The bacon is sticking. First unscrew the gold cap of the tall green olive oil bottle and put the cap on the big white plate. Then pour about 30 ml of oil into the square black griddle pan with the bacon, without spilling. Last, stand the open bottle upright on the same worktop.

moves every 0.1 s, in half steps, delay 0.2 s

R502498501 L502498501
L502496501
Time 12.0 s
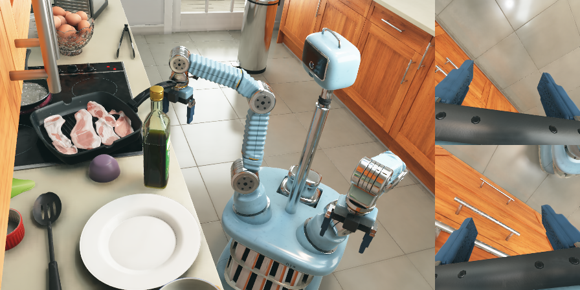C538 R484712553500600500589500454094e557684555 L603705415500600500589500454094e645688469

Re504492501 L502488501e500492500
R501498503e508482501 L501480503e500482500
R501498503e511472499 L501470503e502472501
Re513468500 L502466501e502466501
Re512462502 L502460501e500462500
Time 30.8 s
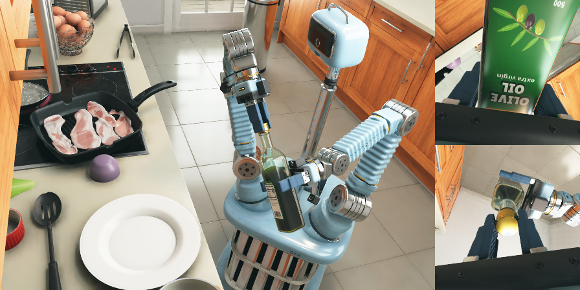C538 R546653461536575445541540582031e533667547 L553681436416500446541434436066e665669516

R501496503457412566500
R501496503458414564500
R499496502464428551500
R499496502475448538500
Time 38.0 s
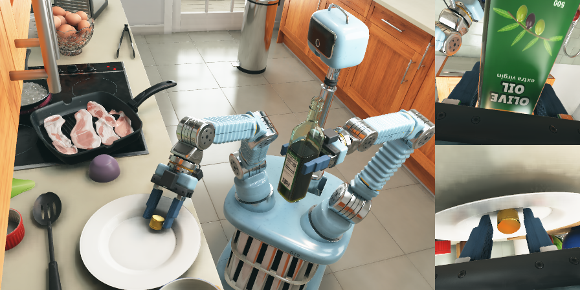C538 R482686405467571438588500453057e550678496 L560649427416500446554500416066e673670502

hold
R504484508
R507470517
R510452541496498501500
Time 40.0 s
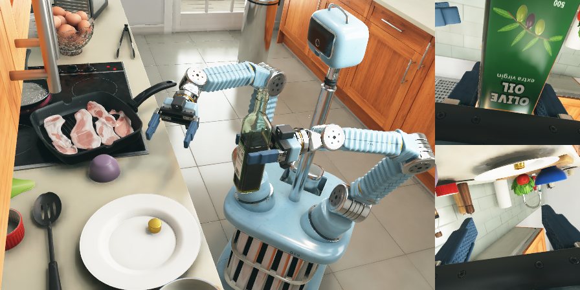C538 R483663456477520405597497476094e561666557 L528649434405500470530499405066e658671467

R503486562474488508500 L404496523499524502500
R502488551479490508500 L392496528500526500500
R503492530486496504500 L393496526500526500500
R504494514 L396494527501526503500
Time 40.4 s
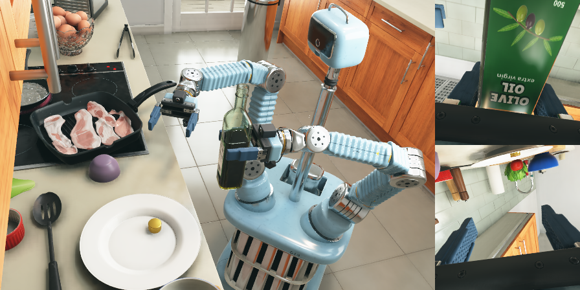C538 R483661467482504402598499482094e562668565 L512649438402500482518499402066e642677451

L396496527501528503500
L396496527501528503500
L400500524499526502500
L408506523499524502500
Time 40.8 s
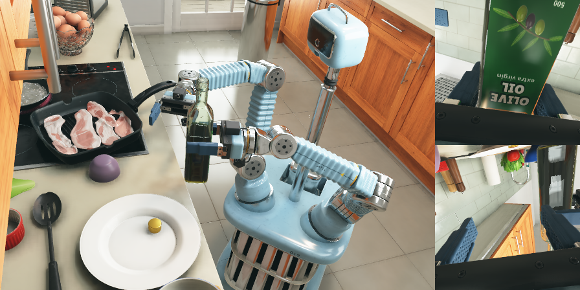C538 R483660469483500401599499483094e563668566 L491649443400501500500500400066e615690442

L429516519499518502500
L458530512501512503500
L486532504
R504494501 L502526501
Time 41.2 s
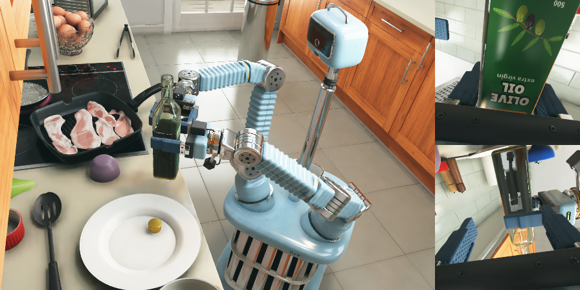C538 R483661469483500401599499483094e563668566 L473653447401500515485499401066e595700447

L506514502
hold
hold
hold
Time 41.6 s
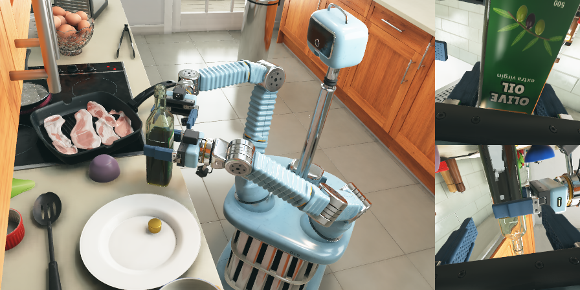C538 R483660469483500401599499483094e563668566 L472659447401499517483500401066e598701443

hold
hold
R504498499
L506492500
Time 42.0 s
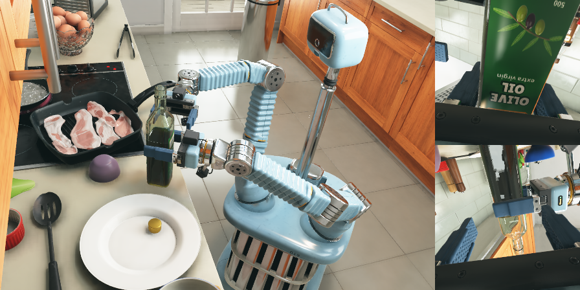C538 R483660469483500401599499483094e563668566 L472659447401500517483500401066e598701443

hold
R504496499
L504494501
hold
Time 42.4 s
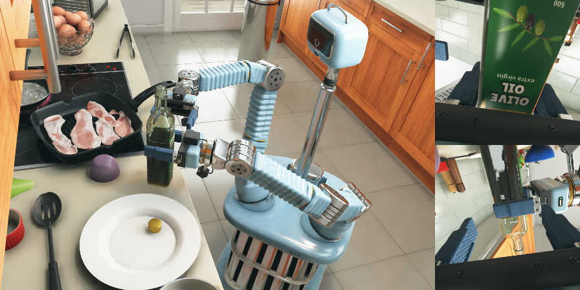C538 R483661469483500401599499483094e563668566 L472658447401500517483500401066e598701443

hold
L504496501
L504500501
L504502501
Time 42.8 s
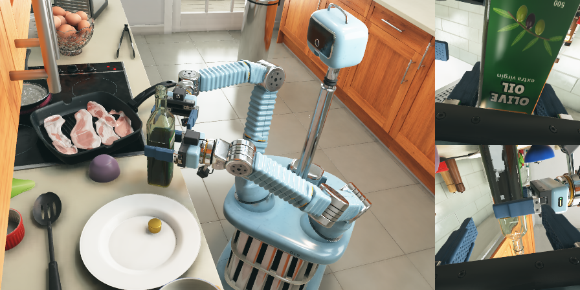C538 R483661469483500401599499483094e563668566 L472658447401500517483500401066e598701443

L504502501
L504502501
L504502501
L502494501
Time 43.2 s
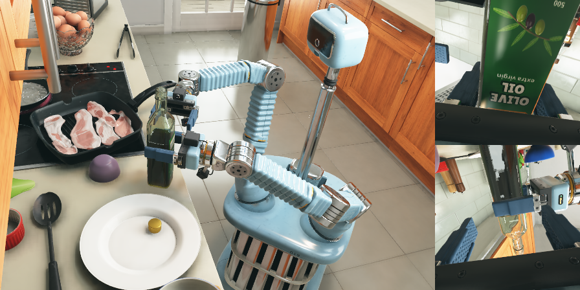C538 R483660469483500401599499483094e563668566 L473659447401499517483500401066e599701442

hold
hold
hold
L504494501
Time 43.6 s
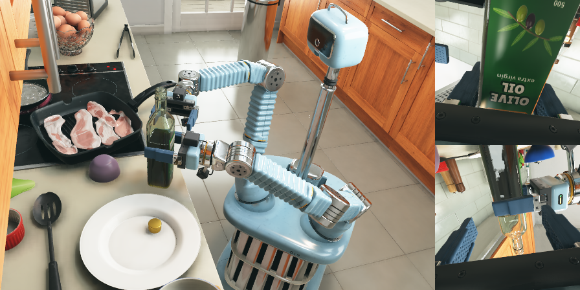C538 R483661469483500401599499483094e563668566 L472659447401500517483500401066e598701442

hold
L504496501500500500528
hold
hold
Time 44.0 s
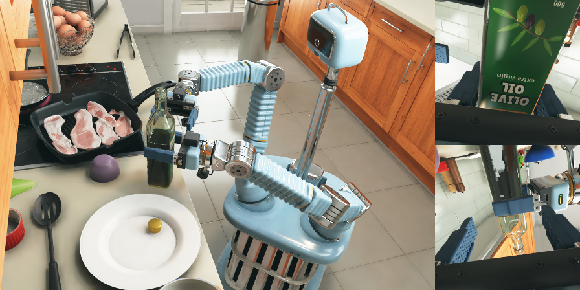C538 R483661469483500401599499483094e563668566 L472659447401500517483500401066e599701442

hold
hold
L515498499
L530498497
